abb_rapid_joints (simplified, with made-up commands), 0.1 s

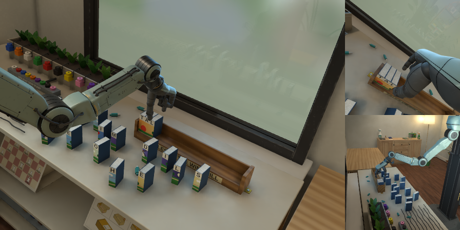R joints 17 38 71 9 -73 -13, 796 -166 909, 1 2 -100, 100 -7 0, 45, tips 20 12 149, 19 100 150, 8 53 79, -14 51 71. Torso joints 642. Base. Camera -196 -729 1591, 77 38 -52, 51 -85 12
MoveAbsJ [17.1,38.4,70.6,9.3,-72.9,-12.6], v10, fine, tool0;
g_MoveTo 45.3;
Set_thumb [19.9,12.3,148.9];
Set_index [19.4,100.3,150.1];
Set_middle [8.0,53.1,79.3];
Set_ring [-13.7,50.8,70.6];
Set_torso [642.0];
Set_base [0.0,0.0,0.0];

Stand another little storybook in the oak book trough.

MoveAbsJ [20.3,33.8,79.4,11.0,-77.8,-15.1], v400, fine, tool0;
g_MoveTo 52.0;
Set_thumb [20.0,8.1,148.8];
Set_index [19.4,105.3,150.0];
Set_middle [8.0,52.0,87.4];
Set_ring [-13.7,50.1,76.6];
